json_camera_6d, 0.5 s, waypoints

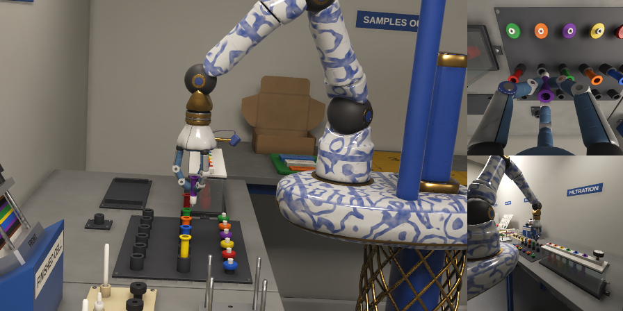R -94 71 1515, -7 97 21, -45 16 -88, 8, tips 0 -12 145, 11 6 145, -10 6 145. Base. Camera 512, 7 -97 -21
{"arm": {"position": [-0.094, 0.071, 1.515], "rotation": [0.891, 0.159, -0.425, -0.448, 0.156, -0.881], "gripper": 0.008, "thumb": [0.000, -0.012, 0.145], "index": [0.011, 0.006, 0.145], "middle": [-0.010, 0.006, 0.145]}, "base": [0.000, 0.000, 0.000]}

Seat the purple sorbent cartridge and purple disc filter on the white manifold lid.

{"arm": {"position": [-0.015, 0.095, 1.473], "rotation": [0.891, 0.157, -0.425, -0.448, 0.159, -0.880], "gripper": 0.043, "thumb": [0.000, 0.021, 0.119], "index": [-0.029, -0.017, 0.104], "middle": [0.029, -0.017, 0.104]}, "base": [0.000, 0.000, 0.000]}
